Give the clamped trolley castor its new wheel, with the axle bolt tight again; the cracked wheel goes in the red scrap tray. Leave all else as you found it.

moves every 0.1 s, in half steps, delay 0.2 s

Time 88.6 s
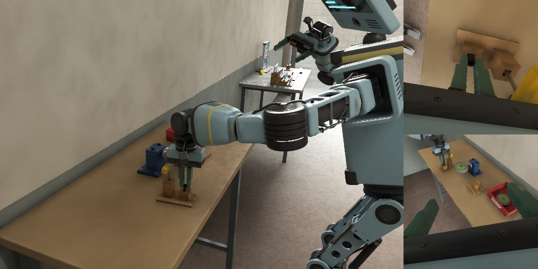C522 R589546583422541453441472575110e667577653 L492636469500600500404500527012e552565422

L500390502500472500500
L498388514500468498500
L495400533500466498500e480480526
L489430569500466500500
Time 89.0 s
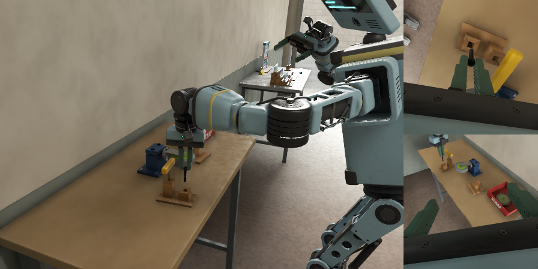C522 R589546583422541453441472575110e667577653 L492617469500600500401500511012e553561420

L485466598500466500500
L482490614500468500500
L480500617500470500500
L483514610500472500500
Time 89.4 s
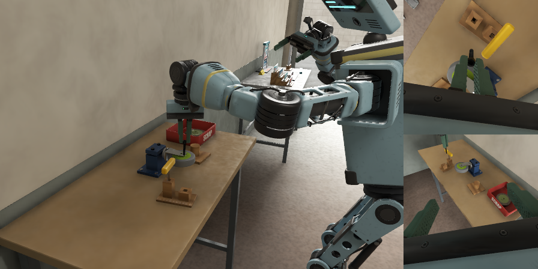C522 R589546583422541454441472575110e667577653 L490602482500600500401500485012e546559430

L485530596500476500500
L490548562500484500500
L495556531500492502500
L499540508
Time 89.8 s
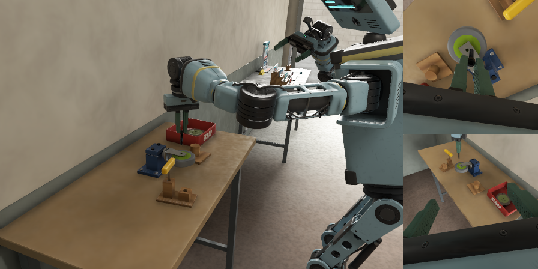C522 R589546583422541454441472575110e667577653 L487604505501600500406501465012e538561449

L500514500
hold
hold
hold
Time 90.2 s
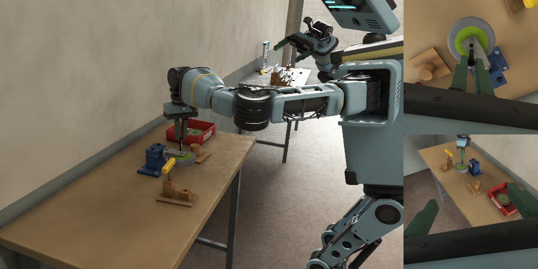C522 R589546583422541454441472575110e667577653 L486612509500600500408500462012e537564452

L501502496
L505506493
L505508493
L503508495
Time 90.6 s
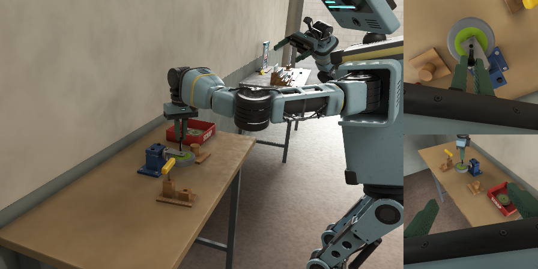C522 R589546583422541453441472575110e667577653 L486613509500600500408500462012e537564451

L502508498
L500510500
L500512500
L500512500
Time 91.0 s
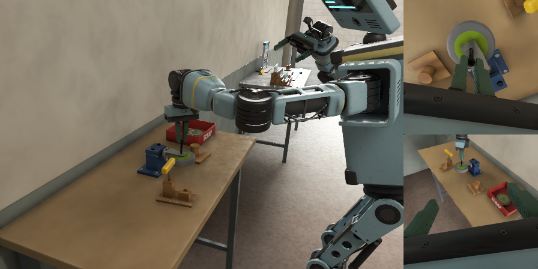C522 R589546583422541453441472575110e667577653 L487615508500600500408500462012e538565450

L500510500
L500510500
L500512500
L500512500
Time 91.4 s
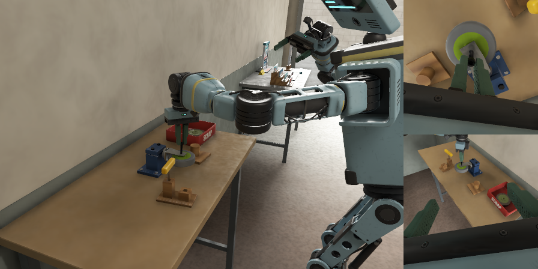C522 R589546583422541454441472575110e667577653 L487617508500600500408500462012e538566450

L500510500
L500510500
L500512500
L500512500
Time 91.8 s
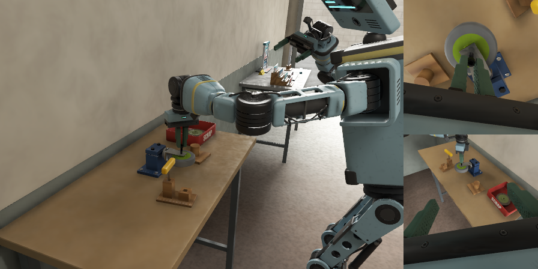C522 R589546583422541454441472575110e667577653 L487619508500600500408500462012e538567450

L500510502
L500510502
L500512500
L500512500
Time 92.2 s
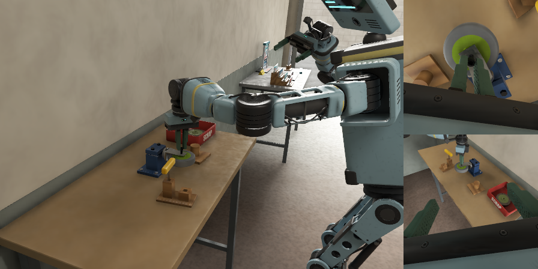C522 R589546583422541454441472575110e667577653 L487622508500600500408500462012e538568450

L500510500
L500510500
L502512500
L500500500
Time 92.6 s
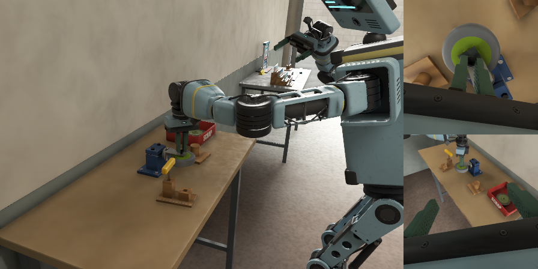C522 R589546583422541454441472575110e667577653 L487624508500600500408500462012e538568450

hold
hold
hold
hold
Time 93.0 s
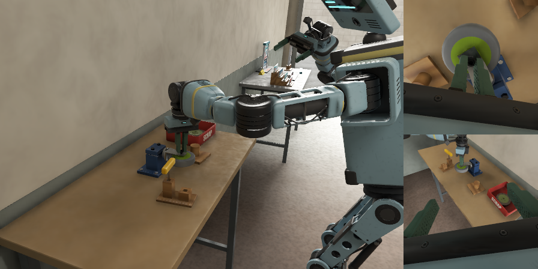C522 R589546583422541454441472575110e667577653 L487624508500600500408500462012e538569450

hold
L502500500500550500500
L502500500500598500500
L502502500500616500500
L502502498500616500500
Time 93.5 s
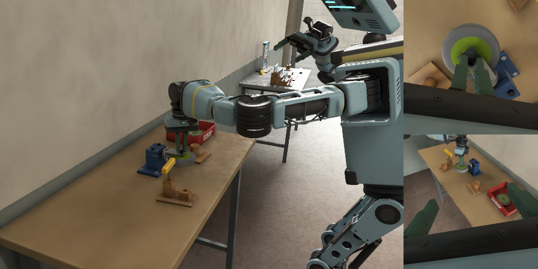C522 R589546583422541454441472575110e667577653 L487624508500600500401500486012e538569450

L502502498500616500500
L502502498500614500500
L500502498500614500500
L499502496500614500500
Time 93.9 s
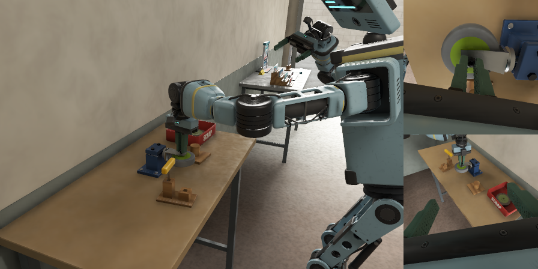C522 R589546583422541453441472575110e667577653 L487624508500600500424500565012e538568450

L499502496500614502500e499492496
L497502496500614502500
L497502496500614500500
L497502496500614500500
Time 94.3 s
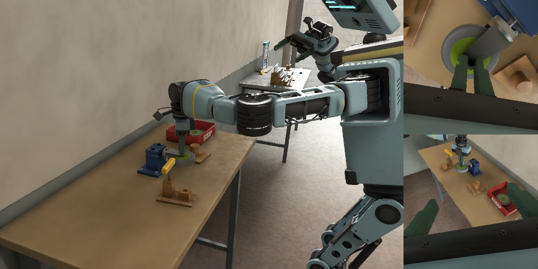C522 R589546583422541453441472575110e667577653 L487624508500600500499500600012e538568450

L496502499500614502500
L496502499500614502500
L496502499500616502500
L496502499500616502500
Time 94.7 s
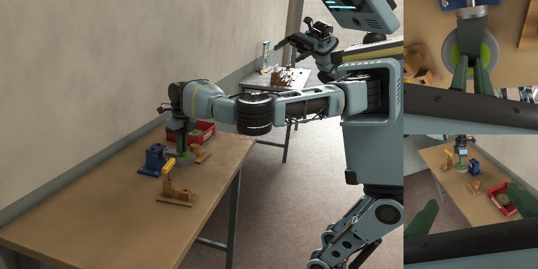C522 R589546583422541453441472575110e667577653 L487624508501600500574499567012e538567450

L496502501500614502500
L496502501500614502500e498492502
L496502501500616502500
L496502503500616502500
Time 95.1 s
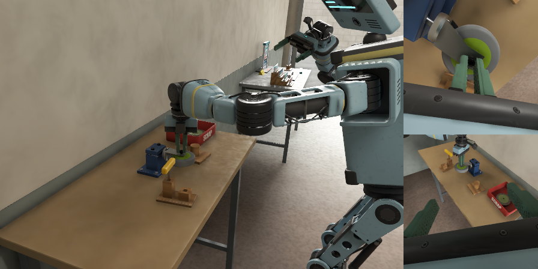C522 R589546583422541453441472575110e667577653 L487624508501600500599499488012e538567450

L496502503500614502500
L498502502500616500500
L498502502500618500500
L499502504502620502500
